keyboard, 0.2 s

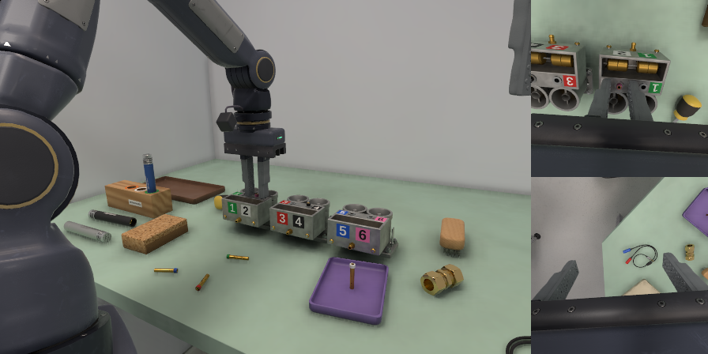R 185 6 179, 0 100 0, -27 0 96, 110. L -26 212 662, 0 100 0, -84 0 55, 22. Camera 294, -1 27 96, 100 4 0

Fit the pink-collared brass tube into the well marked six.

L> x22
